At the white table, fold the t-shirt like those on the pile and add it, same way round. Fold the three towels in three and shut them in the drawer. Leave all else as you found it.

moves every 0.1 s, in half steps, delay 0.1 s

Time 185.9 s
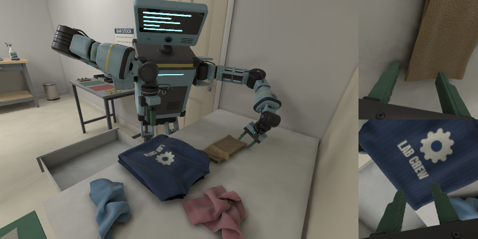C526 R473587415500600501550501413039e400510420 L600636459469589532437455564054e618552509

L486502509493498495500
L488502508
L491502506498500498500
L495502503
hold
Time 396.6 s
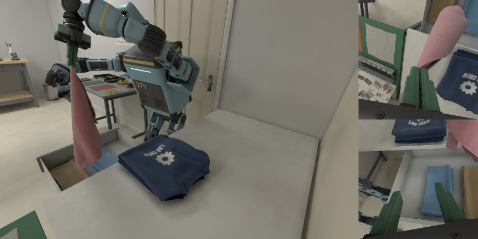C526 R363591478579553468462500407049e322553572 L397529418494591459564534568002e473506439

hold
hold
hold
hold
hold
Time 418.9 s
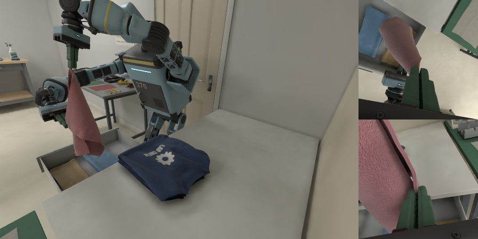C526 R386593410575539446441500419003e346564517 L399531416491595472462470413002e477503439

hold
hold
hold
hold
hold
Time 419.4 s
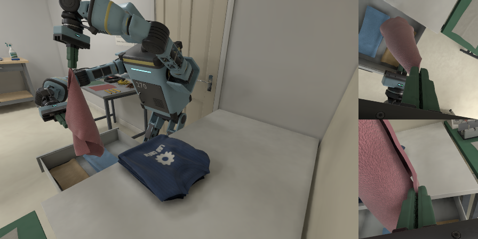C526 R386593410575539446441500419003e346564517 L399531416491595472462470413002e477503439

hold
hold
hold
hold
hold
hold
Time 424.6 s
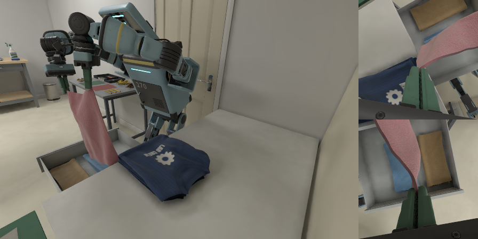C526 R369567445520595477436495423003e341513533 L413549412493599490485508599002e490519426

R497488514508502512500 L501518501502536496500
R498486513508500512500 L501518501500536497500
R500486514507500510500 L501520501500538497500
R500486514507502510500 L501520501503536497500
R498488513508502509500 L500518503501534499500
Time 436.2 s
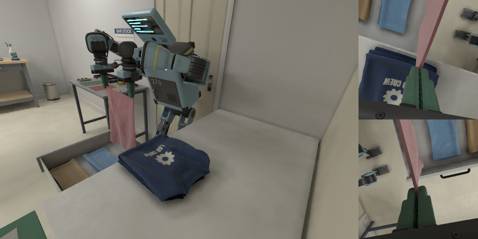C526 R397572492508599493435500424003e365507567 L443570453497600502557500583002e520532451

R521514525e498494510 L521512525501508499500
R521512525e500490511 L521512525500508500500
R521510525 L519510526500508500500
R518508522 L519508523500508500500
R514506517 L515506519501506499500
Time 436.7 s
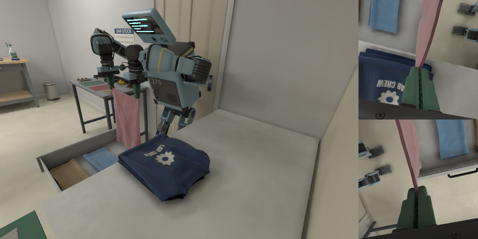C526 R402575499508599493435500424003e364506570 L449573459497600502562500578002e525534451

R512502513 L511504512501504499500
R507502507 L506502506
L503500503
hold
hold
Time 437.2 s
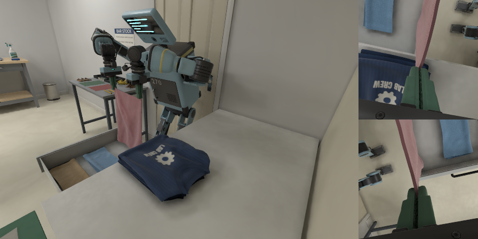C526 R404576501508599493436500424003e364505571 L451574462498600502564500577002e527534450

hold
hold
hold
hold
hold
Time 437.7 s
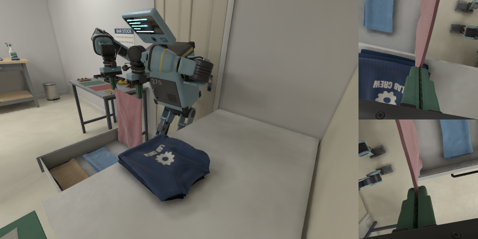C526 R404576501508599493435500424003e364505571 L451573461498600502564500577002e527534450

hold
hold
hold
hold
hold
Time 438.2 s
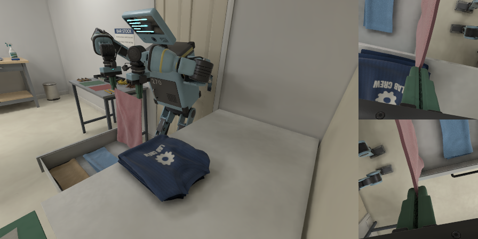C526 R404576501508599493435500424003e364505571 L451573461498600502564500577002e527534450

hold
hold
hold
hold
hold
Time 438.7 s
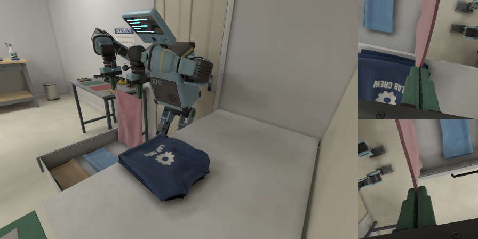C526 R404576501508599493435500424003e364505571 L451573462498600502564500577002e527534450

L499502499
R496506496 L496508496499502501500
R492514491 L492514491
R486522483 L485518481
R479522475 L478520474
R474522470 L475522471
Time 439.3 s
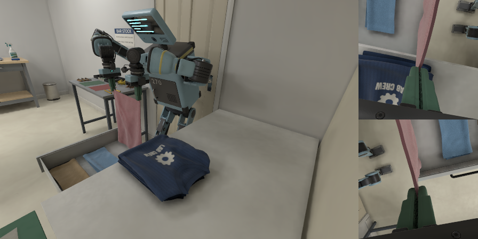C526 R402579499508599493435500424003e363507570 L449576459497600502565500576002e526536450

R473522468 L474524470
R473522468 L473524468
R474524470 L474524470
R474526470e505516479 L474524470
R473526468 L475524468
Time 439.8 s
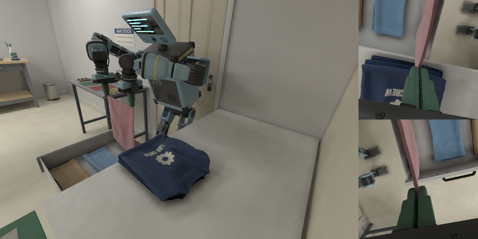C526 R395585491508599493436500424003e363513564 L442582451497600502565500576002e520539450

R474524470 L474526467e479504504
R474524470 L473526468
R474526470 L474524470
R474528470 L475528471
R474528470 L475528471
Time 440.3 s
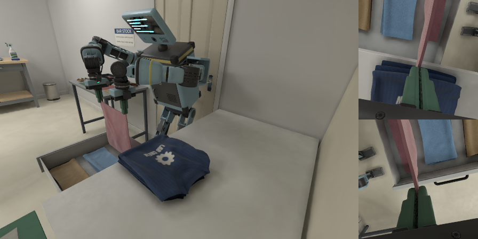C526 R388592482508599493436500424003e364519558 L435589443497600502565500576002e512541451

R475528471 L475528471
R477528473500502500500 L477526473
R479526475 L479524475
R484520480 L484520480
R488514484 L488516484
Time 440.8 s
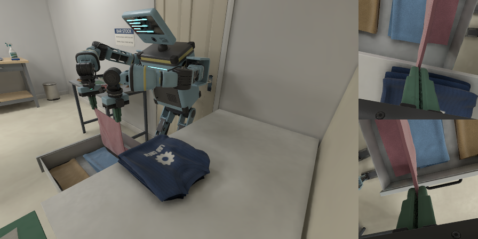C526 R382600475508599494435501424003e366526552 L428596435497600502565500576002e505545453

R493508493 L493508493
hold
hold
L501500499
hold
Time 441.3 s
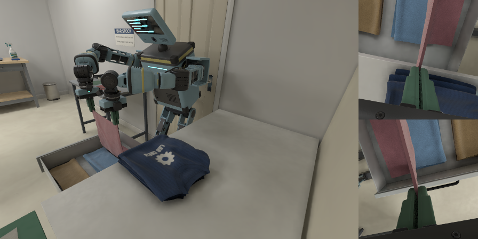C526 R380602473508599493435500424003e366528551 L427599433497600502565500576002e502546454

hold
hold
hold
hold
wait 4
R504504504500498500500 L505502509500498500500
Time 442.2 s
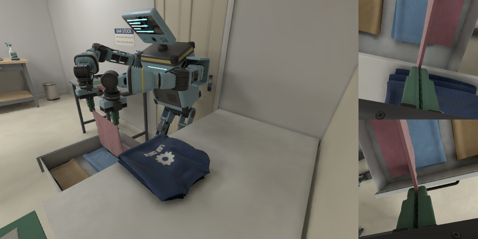C526 R380602473508599493435500424003e366528551 L427599433497600502565500576002e502546454

R508506512500496500500 L512508519500496500500
R514510520500494500500 L521514527501494501500
R516514523500494500500 L526516533501494501500
R519520526500496500500 L529520536501494499500
R519524529500496500500e493490513 L529526539501496499500
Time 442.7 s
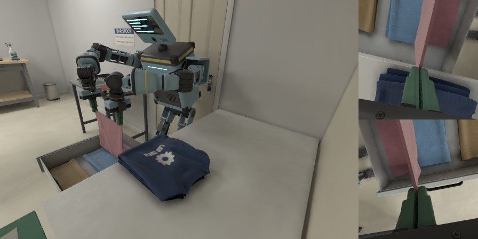C526 R383604477508599494438500421003e364528553 L431601438496600502562501579002e509548452

R522530532e494492511 L529530539
R522532532e490502512 L527532537
R522534529 L522534532
R522544532503500500500 L522546532
R522540529501500501500 L519538529
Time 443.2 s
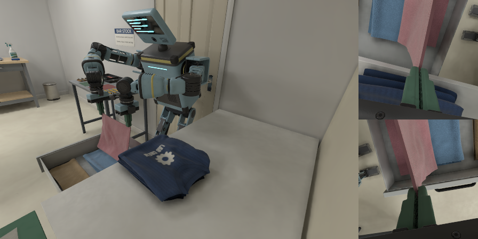C526 R388612485508599494440500420003e362528556 L438610448497600502560500580002e517552450

R520542530501500501500 L522540529
R522540529 L522542529
R522540529 L521540527
R522540532501500501500 L523540530
R523538533 L523536533
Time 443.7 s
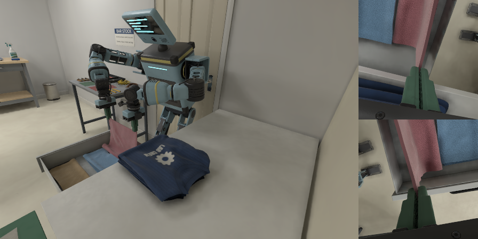C526 R394623493507600495440500420003e361530556 L443621456497600502560500580002e522557450

R526534533e491522505 L525534535e517510500
R527532535e488522508 L527532535
R526532536e494518503 L526532536
R523534530e493522504 L525534532
R510534510e493538501 L511532512
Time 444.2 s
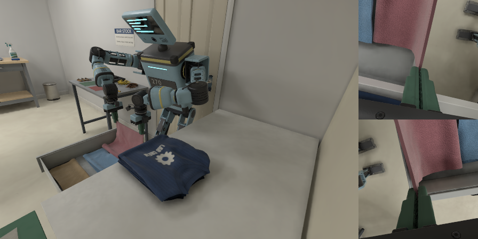C526 R401633502507600495440500420003e360535557 L450630465497600502560500580002e527561450

R493532490e496536498 L493532490
R477524473501500501500 L477526473
R468516461 L468516461
R468516461 L469516458
R470518462500500503500 L469520458
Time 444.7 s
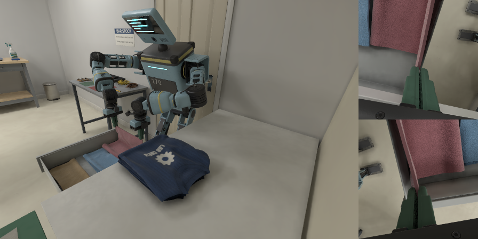C526 R399640499506600496440500420003e360543555 L448637462497600503560500580002e524564451

R471524464 L470526462
R474530464501500501500 L473532465
R475534468 L474536467
R478536471 L478538468
R479538473500500503500 L480538470
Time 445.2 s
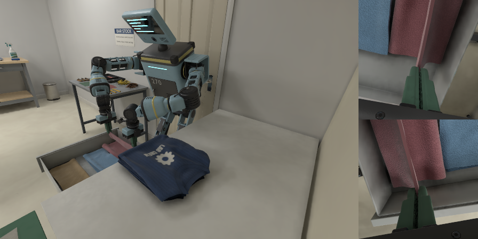C526 R391647489505600497440501420003e363551551 L440645452497600503560500580002e516569453

R479536473 L477540470
R479534473 L477540470
R479532473 L477538470
R482530475 L478536471
R484526477 L479534473
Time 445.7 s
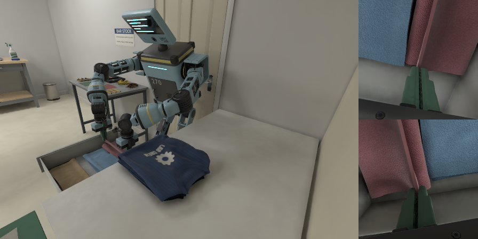C526 R386657482504600497440500420003e368560547 L434656444497600503560500580002e507575457

R485520481 L484528477
R490516487 L488520484
R494508494 L495510491
R499502499 L499504499
L500500500
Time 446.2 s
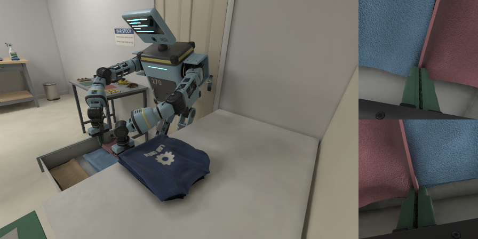C526 R383662477504600497440500420003e372566544 L430662438497600503560500580002e499579461

R500500500
R500500500500500500533 L500500500500500500534
hold
R500500500
hold
hold
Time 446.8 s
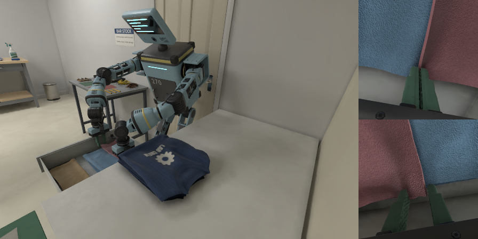C526 R383662477504600497440500420035e372566544 L430662438497600502560500580002e499579461

hold
hold
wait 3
R500498500 L500498500
R501484499 L499484501
R500466497 L497464500
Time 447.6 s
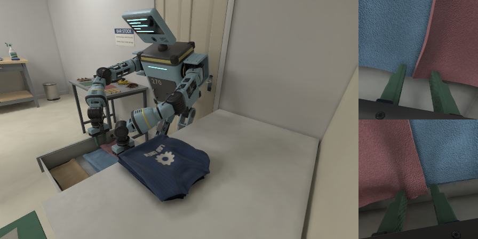C526 R383662477504600497440500420036e372566544 L430662438497600502560500580036e499579461

R500448497500502500500 L499444499
R500438500 L500432500499500499500
R500428503497504494500e474444516 L501424501
R498424507495506491500e468446525 L503420503
R497424508492508488500 L507416504
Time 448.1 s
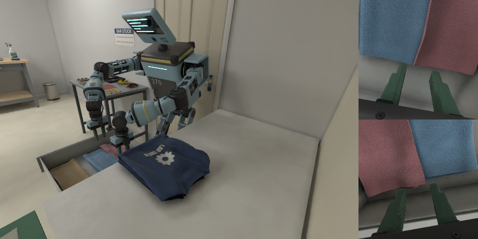C526 R383647477505600496438500421036e368556546 L430647439497600501560501580036e503571457

R495430510488510484497 L508416509
R493446515485512481500 L512420510
R490458518481514480496 L515420513500502500503
R488468522479516478500 L524426519499502501500e537456484
R485474525479516478495 L528434523496504504500
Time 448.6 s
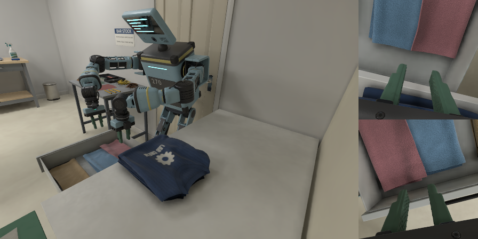C526 R381631481518597482431500428029e356547560 L433625441497600501561501579038e510559452

R484480529478516480500 L532442525496504504500
R482480531475516480495 L533444526496504504500
R482488533475516480500 L535450528496504504500
R482492533475516480495e478516581 L536450529494506506503
R482498533475516482500 L540454531494506506500
